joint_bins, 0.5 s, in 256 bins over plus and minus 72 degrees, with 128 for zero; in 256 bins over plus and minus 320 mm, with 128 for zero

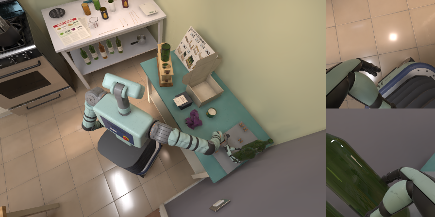R joints 29 73 -67 62 59 -122 -91, 287 -772 880, 24 -97 0, -97 -24 0, 81, tips 13 -11 103, 18 86 105, 4 90 105. L joints -29 13 -4 63 64 -35 59, 32 267 468, 15 -77 -62, -1 -63 78, 81, tips 13 10 103, 18 -89 104, 3 -90 105. Torso joints 253. Base. Camera -186 -341 2036, 39 19 -90, 51 -86 4

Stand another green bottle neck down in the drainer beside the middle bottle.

132 124 125 114 120 142 117 255 128 128 128 128 129 128 128 128 128 128 128 128 128 128 128 128 255 128 128 128 128 128 128 128 128 128 128 128 128 128
